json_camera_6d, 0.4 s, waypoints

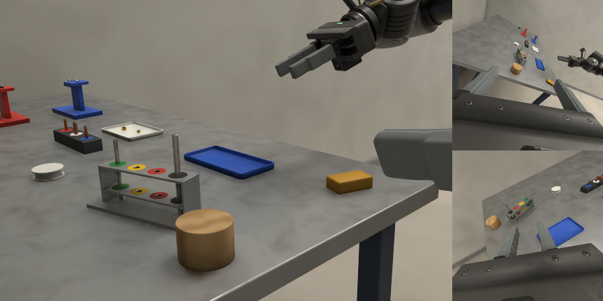R 100 -127 751, -84 50 -20, -34 -20 92, 36. L 125 -26 235, -50 -3 87, 78 -45 43, 110. Camera 271, -4 -96 -29
{"right": {"position": [0.100, -0.127, 0.751], "rotation": [-0.418, -0.841, -0.344, -0.344, -0.204, 0.917], "gripper": 0.036}, "left": {"position": [0.125, -0.026, 0.235], "rotation": [-0.376, -0.892, -0.252, 0.780, -0.452, 0.433], "gripper": 0.110}}

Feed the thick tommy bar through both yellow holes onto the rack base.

{"right": {"position": [0.010, -0.083, 0.637], "rotation": [-0.680, -0.624, -0.384, -0.293, -0.249, 0.923], "gripper": 0.036}, "left": {"position": [0.125, -0.025, 0.234], "rotation": [-0.376, -0.891, -0.253, 0.780, -0.452, 0.432], "gripper": 0.110}}
